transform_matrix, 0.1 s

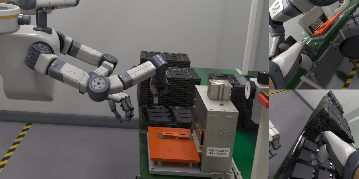R 536 -60 62, 7 -2 -100, 5 100 -2, 34, tips 15 13 109, 15 80 110, 6 44 74, -10 41 66, -22 39 59. L 409 -151 19, 40 -24 -88, -75 47 -47, 22, tips 15 -29 124, 23 -65 125, 6 -65 125, -10 -40 66, -21 -39 59. Camera 416 -1742 620, 2 96 -29, 100 0 6
right matrix: -0.996 0.049 0.071 0.536 0.048 0.999 -0.019 -0.060 -0.072 -0.016 -0.997 0.062; gripper: 0.034; thumb: 0.015 0.013 0.109; index: 0.015 0.080 0.110; middle: 0.006 0.044 0.074; ring: -0.010 0.041 0.066; little: -0.022 0.039 0.059
left matrix: -0.528 -0.750 0.398 0.409 -0.849 0.468 -0.244 -0.151 -0.004 -0.466 -0.885 0.019; gripper: 0.022; thumb: 0.015 -0.029 0.124; index: 0.023 -0.065 0.125; middle: 0.006 -0.065 0.125; ring: -0.010 -0.040 0.066; little: -0.021 -0.039 0.059

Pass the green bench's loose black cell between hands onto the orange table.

right matrix: -0.980 0.188 0.060 0.533 0.186 0.982 -0.026 -0.072 -0.063 -0.014 -0.998 0.063; gripper: 0.036; thumb: 0.015 0.011 0.112; index: 0.016 0.082 0.113; ring: -0.010 0.041 0.065; little: -0.021 0.039 0.059
left matrix: -0.528 -0.751 0.398 0.409 -0.849 0.468 -0.243 -0.151 -0.004 -0.466 -0.885 0.019; thumb: 0.015 -0.028 0.124; index: 0.024 -0.065 0.125
